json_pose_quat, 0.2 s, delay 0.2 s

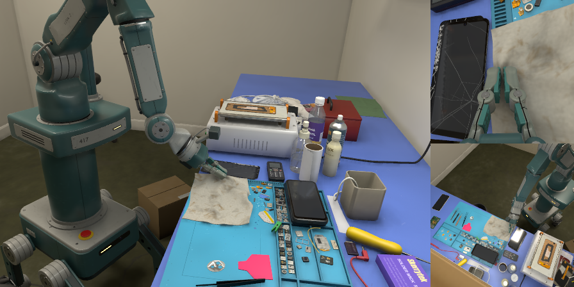R 560 70 25, 63 46 -63, 41 -88 -23, 3. Base. Camera 962 -593 474, -49 76 -43, 83 55 4
{"arm": {"position": [0.560, 0.070, 0.025], "rotation": [0.195, -0.890, -0.148, -0.384], "gripper": 0.003}, "base": [0.000, 0.000, 0.000]}

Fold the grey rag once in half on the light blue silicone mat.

{"arm": {"position": [0.562, 0.066, 0.040], "rotation": [0.326, -0.878, -0.078, -0.340], "gripper": 0.006}}
